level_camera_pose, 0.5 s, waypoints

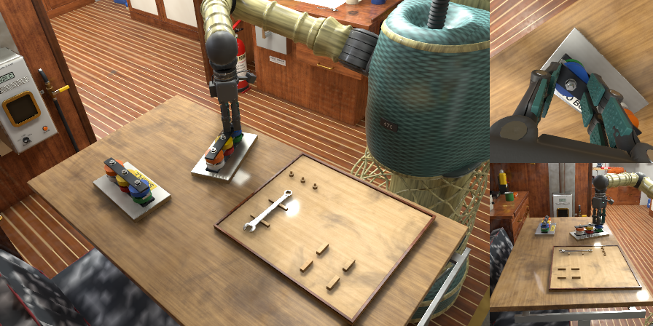R -104 711 1043, 0 100 0, 4 0 -100, 40. Camera 1653, -6 64 76, 100 9 0
R474678511500600500504500400040

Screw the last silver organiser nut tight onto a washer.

R476659513
